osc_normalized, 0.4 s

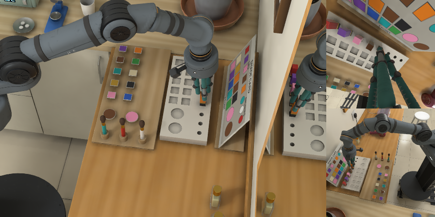R 739 -101 91, 12 -1 -99, 71 -70 9, 22. Base. Camera 237 -1028 1477, 21 54 -82, 94 -35 1

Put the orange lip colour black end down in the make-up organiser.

[0.012, 0.004, -0.040, -0.015, 0.038, 0.001, 0.74, 0.000, 0.000, 0.000]
